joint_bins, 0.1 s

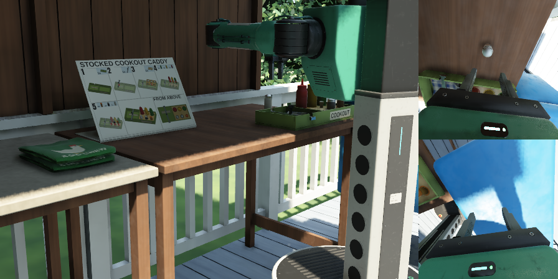R joints 113 97 -94 126 -81 107 -160, 365 -492 1029, 0 -1 -100, 18 -98 1, 63. L joints 92 15 -87 87 -88 94 -86, 598 -11 969, -1 0 -100, 38 -93 0, 54. Torso joints 581. Base. Camera -1265 1086 1142, 90 -37 -21, -38 -92 0

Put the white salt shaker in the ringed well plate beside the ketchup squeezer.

128 128 128 128 128 128 128 147 124 129 126 122 124 124 122 125 128 128 128 128
